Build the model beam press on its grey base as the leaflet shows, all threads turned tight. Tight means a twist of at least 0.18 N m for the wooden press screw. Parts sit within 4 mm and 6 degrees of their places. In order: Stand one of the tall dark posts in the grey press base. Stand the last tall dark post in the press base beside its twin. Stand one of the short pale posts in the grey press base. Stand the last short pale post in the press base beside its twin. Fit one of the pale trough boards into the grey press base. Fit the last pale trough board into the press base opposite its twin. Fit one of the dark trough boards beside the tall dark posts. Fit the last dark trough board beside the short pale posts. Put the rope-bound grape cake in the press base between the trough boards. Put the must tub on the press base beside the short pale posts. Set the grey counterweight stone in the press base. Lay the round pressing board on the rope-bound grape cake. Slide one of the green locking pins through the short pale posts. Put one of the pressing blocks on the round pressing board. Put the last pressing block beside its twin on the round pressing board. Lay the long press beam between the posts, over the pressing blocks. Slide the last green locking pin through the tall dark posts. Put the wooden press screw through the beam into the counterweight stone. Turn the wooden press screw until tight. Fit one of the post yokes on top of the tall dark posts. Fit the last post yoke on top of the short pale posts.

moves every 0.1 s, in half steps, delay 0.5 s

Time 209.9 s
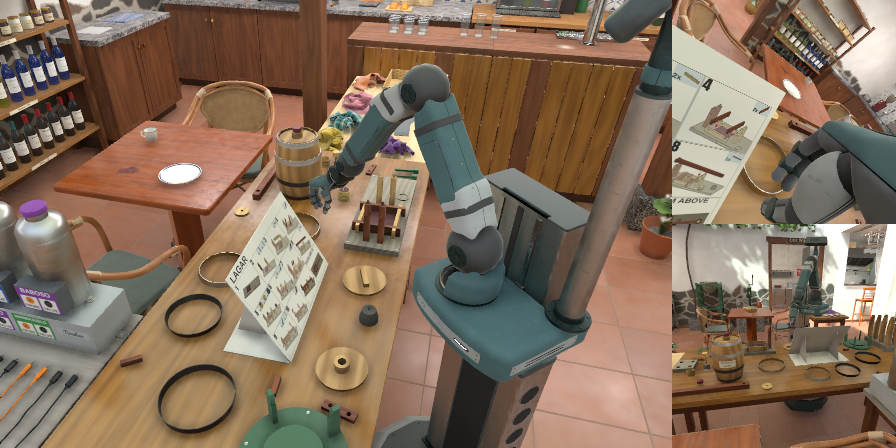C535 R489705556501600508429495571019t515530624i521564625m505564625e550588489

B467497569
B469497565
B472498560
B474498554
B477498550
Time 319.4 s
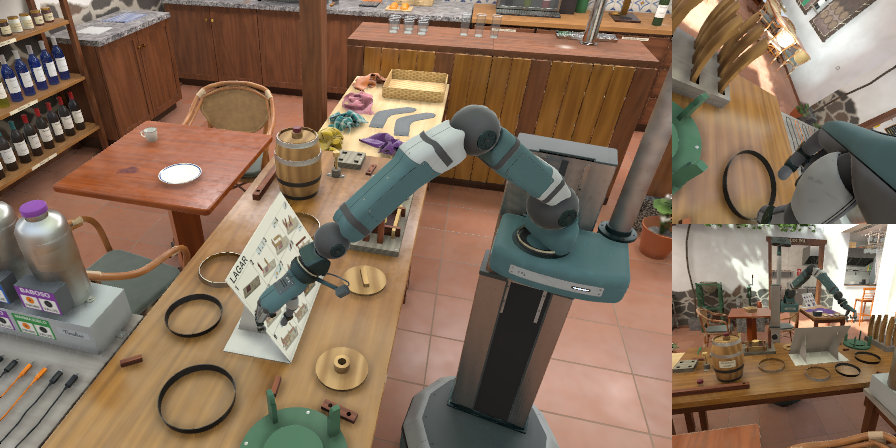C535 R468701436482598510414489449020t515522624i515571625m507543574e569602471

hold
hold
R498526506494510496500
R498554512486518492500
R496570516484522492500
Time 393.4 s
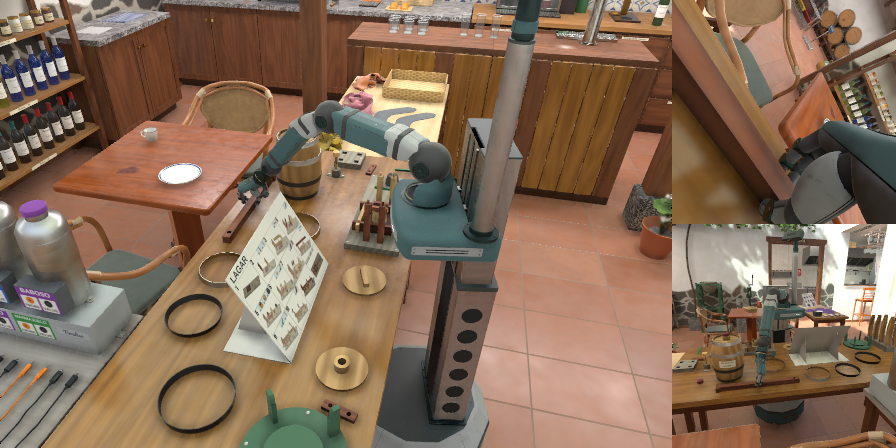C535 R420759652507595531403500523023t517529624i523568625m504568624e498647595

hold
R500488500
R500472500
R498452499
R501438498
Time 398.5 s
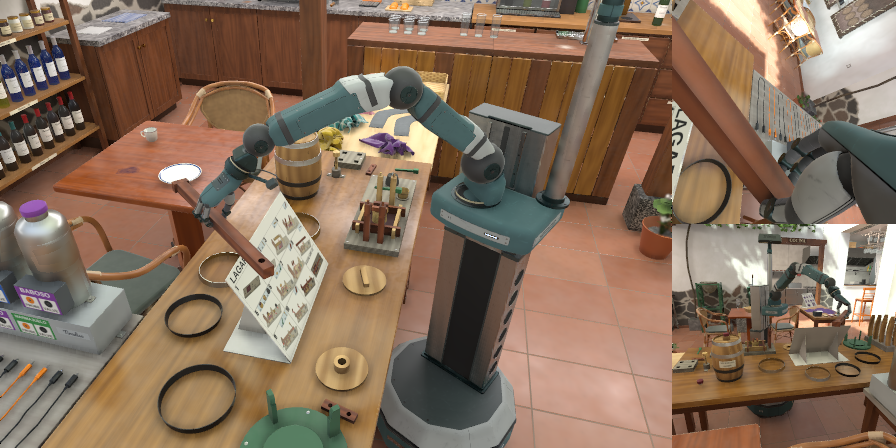C535 R429676500481595525422500438022t516529625i523566624m504566623e542602530

B447500503
B447500504
B454500503
R499500498 B467500502
B482500502
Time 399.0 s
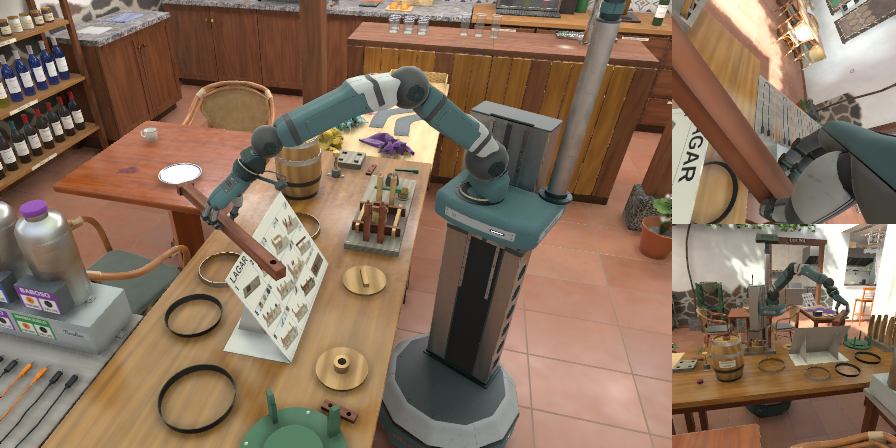C535 R436676505480595525423500437022t516529625i523566624m504566623e551602540

hold
hold
hold
hold
hold
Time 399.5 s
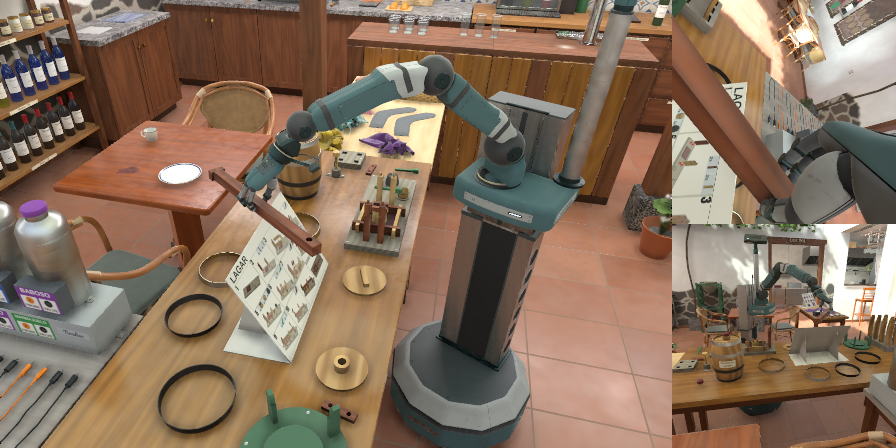C535 R453676522480595524423500436022t516529625i523566624m504566623e565602555

hold
hold
hold
R502496506499502498500
R507494525496512493500
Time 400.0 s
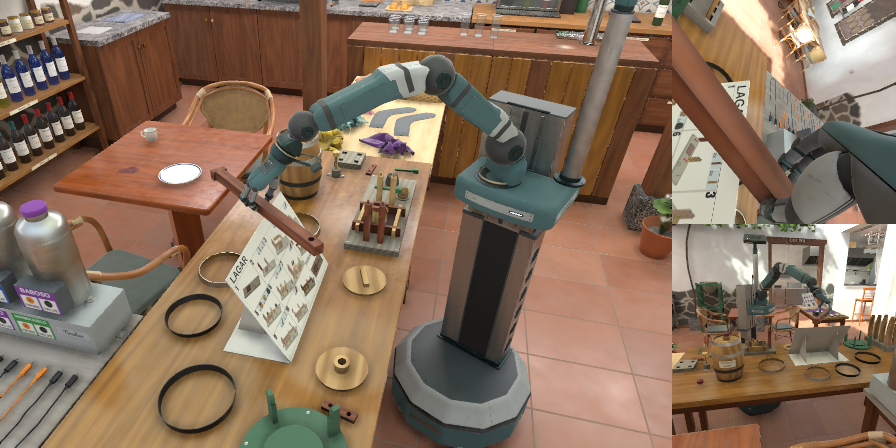C535 R453676521480595524423500436022t516529625i523566624m504566623e564602555

R513490548492522486500
R518486559489528482500
R519486563489530482500
R520488561489532482500
R522486560489532482500
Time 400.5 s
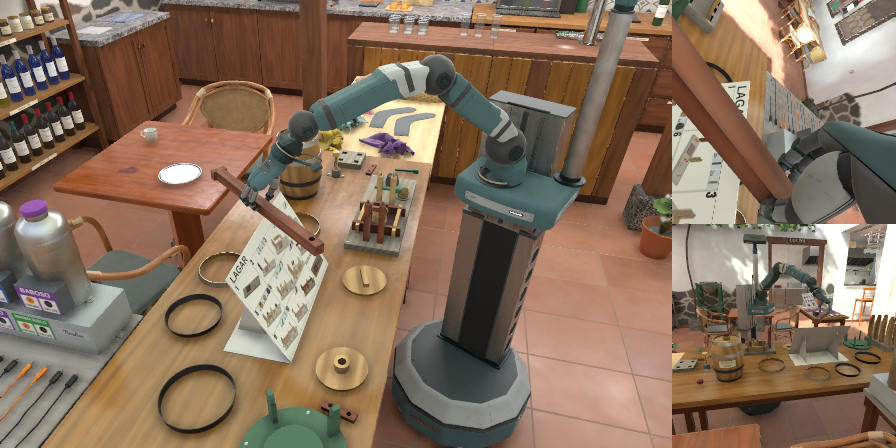C535 R453676522482595524422501437022t516529625i523566624m504566623e565601556

R522486560491532482500
R523486558491532482500
R523488556491532482500
R525490556492532484500
R527488555492532484500
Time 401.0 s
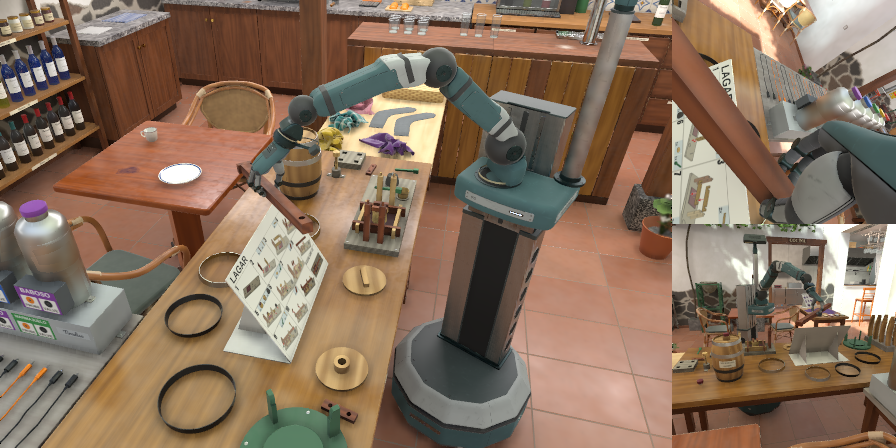C535 R459673537503599516409509460022t516529625i523566624m503566623e567598562

R528488553492534484500
R528490553492534486500
R528492551492534486500
R528490551494534485500
R529490548494532485500
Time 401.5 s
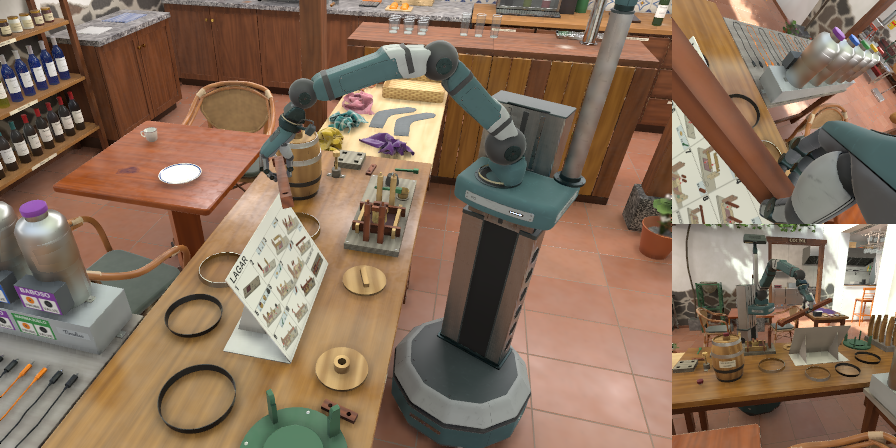C535 R466670552522597503403523488022t515529625i523566624m503566623e569595568

R531492546494534485500
R531492546494534485500
R531492546494534485500
R531492546494534485500
R532494543495534487500
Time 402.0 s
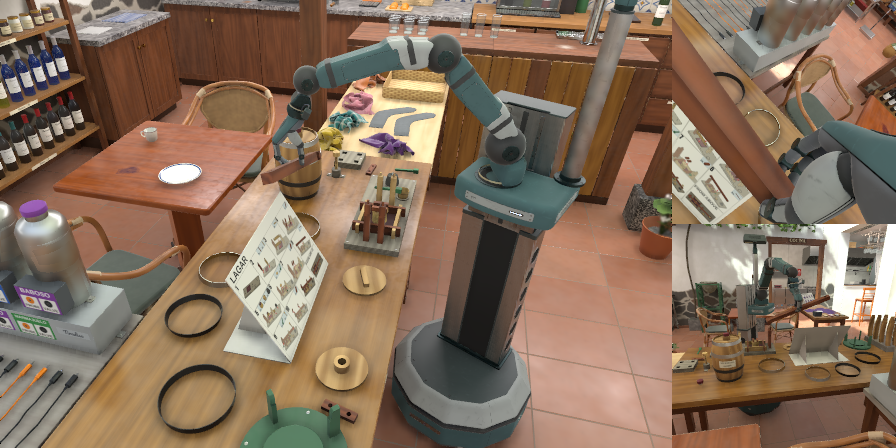C535 R474668565534593487408536517022t515529625i523566624m503566623e571593573

R531494541496534486500
R533494541496534486500
R533494539496534486500
R532496537496536486500
R532498537496536486500
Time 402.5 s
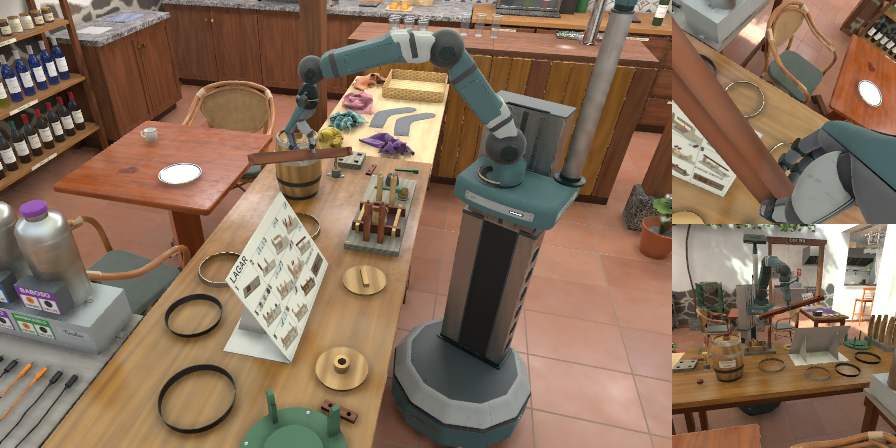C535 R483666577539587469424549542022t515529625i523566624m503566623e574591578

R532498537499534488500
R532496535499534488500
R533498533499534488500
R533500533499536488500
R533500533498536486500
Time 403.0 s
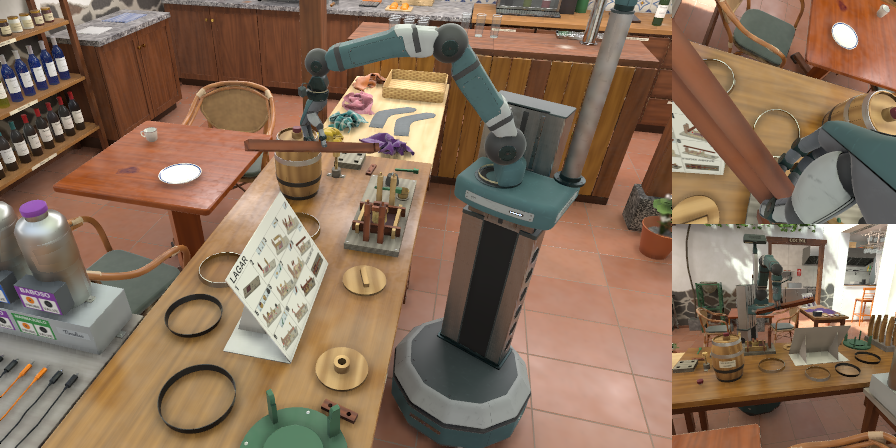C535 R492665587537581453449559562022t515529625i523566624m503566623e577589582

R533500531498534486500
R530502529501534487500
R530504529501536487500
R532504529501536487500
R532504527501534487500
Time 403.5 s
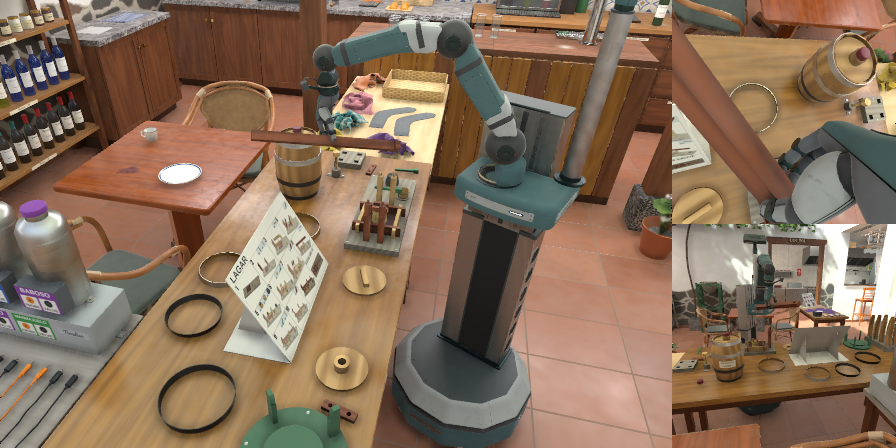C535 R500664596528576441479564574022t515529625i523566624m503566623e580587586

R531506525503534489500
R531506523503534487500
R531506525503536487500
R529510523503536487500
R529512523505534486500
